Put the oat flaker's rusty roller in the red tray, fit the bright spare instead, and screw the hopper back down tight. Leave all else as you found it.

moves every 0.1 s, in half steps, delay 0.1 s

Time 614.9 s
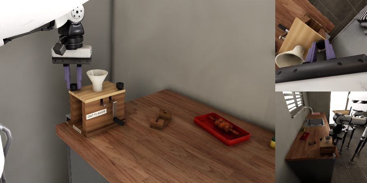C523 R455582444500600501400500502022e399541374

R496502501498526501500
hold
hold
hold
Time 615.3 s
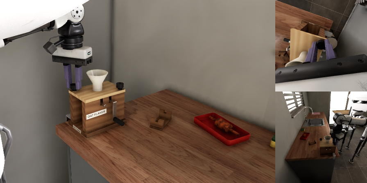C523 R455582444500600500404500529023e399542374

R502500499500500500500
R502500499
hold
hold
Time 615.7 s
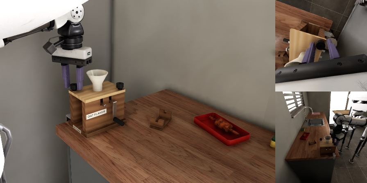C523 R454582445500600500404500528034e399542374

R500500500500454500500
R500500500498408501500
R500500500498386501500
R500500500500384500500
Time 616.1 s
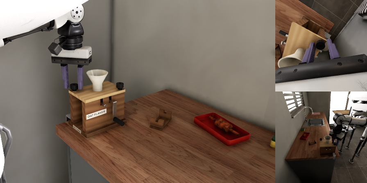C523 R454582445500600500400500497034e399541374

R500500500501384502500
R500500500500386500500
R500500500500386500500
R500498500500384500500
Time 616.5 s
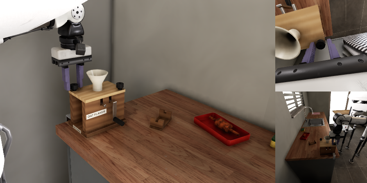C523 R454582445500600500435500424034e400538373

R500498500498384501500
R500500500498384501500
R500500500500384500500e502474491
R500500500501386502500
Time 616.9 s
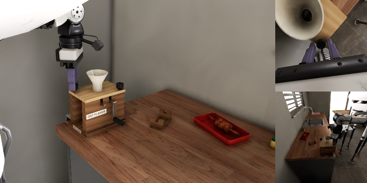C523 R454582445500600500512500401034e400535373

R500500500501386502500
R502500501500384500500
R500500500500384500500
R500498500500386500500
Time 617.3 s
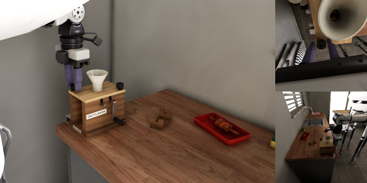C523 R454582445500600500582500442034e401530371

R500500500500386500500e500500500
R500500500500384500500
R500502500498384501500e500500500
R500498500499384502500e501504502
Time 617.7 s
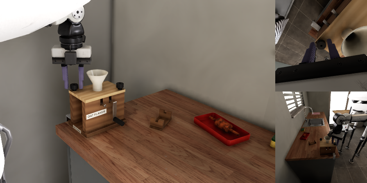C523 R454582445500600500598500521034e401528371

R500500500501384502500
R500502500500390500500e501494498
R500500500500418500500e498504501
R500500500500448500466e495516506
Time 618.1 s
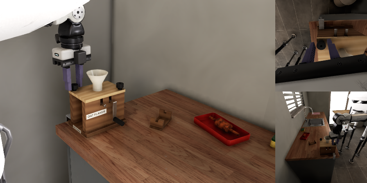C523 R454582445500600500551500586034e402527370

R500500500500474500500
R500500500500490500500
hold
hold
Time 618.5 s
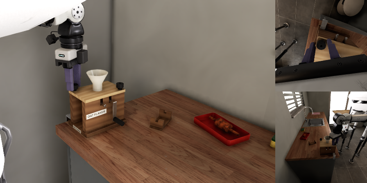C523 R454582445500600500528500596034e401529371

hold
hold
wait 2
R500500500500550500500
R500500500500598500500
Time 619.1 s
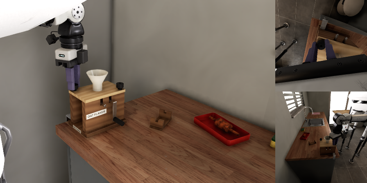C523 R454582445500600500528500596022e401529371

R500500500500622500500
R500500500500624500500
R498500499499624498500
R498500499499624498500
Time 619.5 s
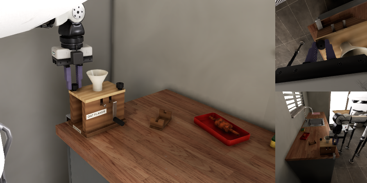C523 R454582445500600500588500548022e400533372

R498500499499624498500
R498500499499624498500
R498500499499624498500
R498500499499624498500
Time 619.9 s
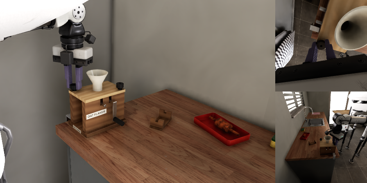C523 R455582445499600500592501461022e400537373

R496500499499624498500
R496500499499624498500
R496500499499624498500
R496500499498624499500e499496498
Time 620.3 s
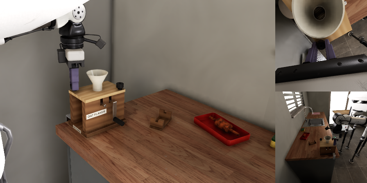C523 R455582445499600501528501404022e400540374

R496500499498624499500
R496500499498624499500
R496500501498624499500
R496500501498620499500
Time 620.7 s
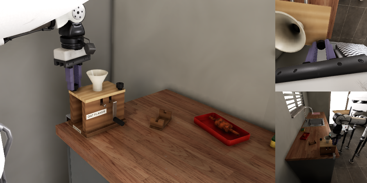C523 R455582445500600501443500418022e399540374

R496500501498594499500e502494499
R496500501498562499500e503476495
R496500501500532500500
hold
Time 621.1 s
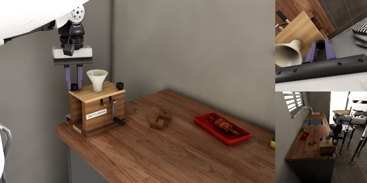C523 R455582444500600500405500468022e400539374

hold
R496500501500506500512
hold
R496500501500504500500
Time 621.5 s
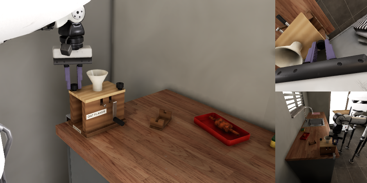C523 R455582444500600500404500472022e400539373

hold
R500496500
R502480499
R499464498502498499500
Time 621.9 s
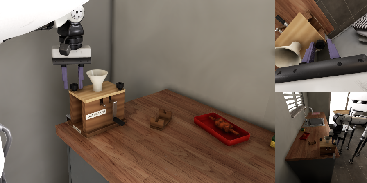C523 R454582445500600500403500474034e399539373

R498456488508482500500
R494458475518462499500
R496464457531436493500
R497472447542416485500
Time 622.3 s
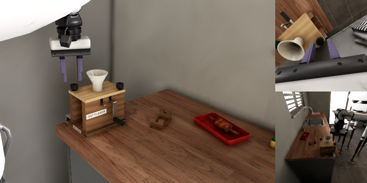C523 R454574442500600507408503462034e397534370

R499474440546408478500
R503472439545410470540
R503470439545412462540e445486414
R501468439545416455540e453494418
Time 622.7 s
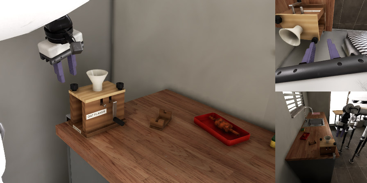C523 R453568430501592538449533421034e382528352

R500470444542426452540e459504427
R502474449536438454540e470508440
R502482464526456463540
R501488477517472474540
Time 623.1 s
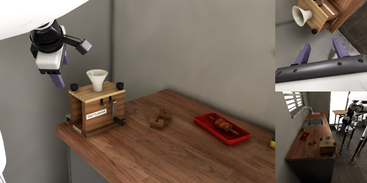C523 R453561418502576565509564424070e374528336

R499494490509486487500
R499498496
hold
hold
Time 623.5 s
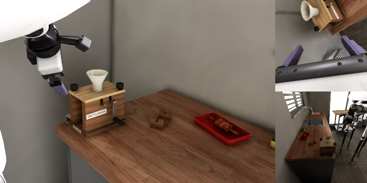C523 R454560415502570571526568432110e372529333

hold
hold
hold
hold
